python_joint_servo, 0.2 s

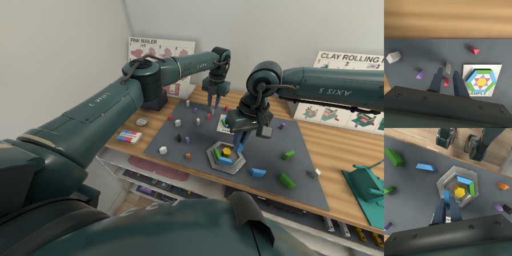R joints 103 21 -98 103 -79 84 -130, 409 -32 91, 0 0 -100, -51 86 0, 11. L joints 93 6 -96 38 -84 89 20, 625 99 64, 0 0 -100, -22 -98 0, 25. Torso joints 308. Base. Camera 106 27 419, 67 23 -70, 33 -95 0
right.servo_j([1.799, 0.369, -1.717, 1.794, -1.375, 1.466, -2.277])
right.gripper.move(0.011)
left.servo_j([1.620, 0.100, -1.677, 0.662, -1.464, 1.551, 0.341])
left.gripper.move(0.025)
torso.move(0.308)
base.move(0.000, 0.000, 0.000)

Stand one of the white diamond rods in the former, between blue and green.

right.servo_j([1.785, 0.364, -1.729, 1.796, -1.394, 1.457, -2.277])
right.gripper.move(0.010)
left.servo_j([1.610, 0.097, -1.679, 0.659, -1.467, 1.541, 0.341])
